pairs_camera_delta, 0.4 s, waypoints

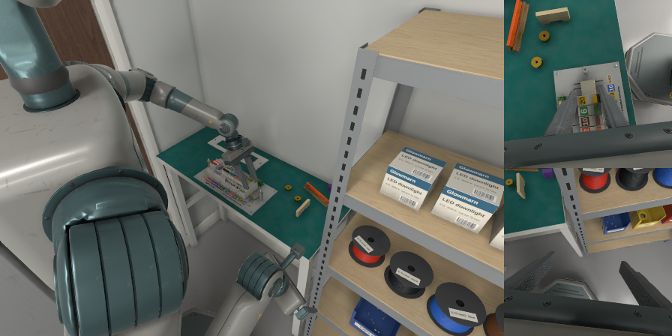R 117 322 766, 39 43 81, 51 63 -58, 128. L -6 60 1170, 33 85 41, -66 51 -55, 43. Base. Camera 883, -5 -75 -66

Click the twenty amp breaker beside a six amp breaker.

R: position x=+0 y=+0 z=+0 | L: position x=+0 y=+10 z=+7 rotation rx=+0.1 ry=+0.1 rz=-0.1 grip=-12 | base forward=+0 left=+0 turn_left=+0.0
